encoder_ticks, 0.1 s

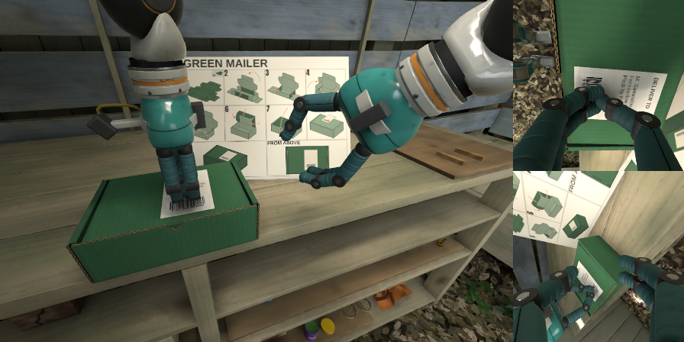R joints 50 81 -60 138 30 -46 -118, 435 -189 927, 65 36 -67, -58 -32 -74, 50, tips 0 -34 145, 12 33 146, -12 33 147. L joints 118 20 -122 81 -58 48 65, 476 -19 871, 5 -1 -100, 100 -2 5, 0, tips 0 5 144, 12 -1 145, -12 -3 145. Torso joints 481. Base. Head -20 30. Camera 193 -31 1060, 81 -30 -50, -34 -94 0
2619,2975,1362,3618,2388,1519,703,50,0,-34,145,12,33,146,-12,33,147,3392,2277,658,2966,1390,2590,2786,0,0,5,144,12,-1,145,-12,-3,145,481,0,0,2048,1820,2391

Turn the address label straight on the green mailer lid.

2620,2975,1363,3619,2389,1518,703,50,0,-34,145,12,33,146,-12,33,147,3400,2290,643,3014,1378,2565,2810,0,0,1,143,12,0,145,-12,-2,145,480,0,0,2048,1820,2391
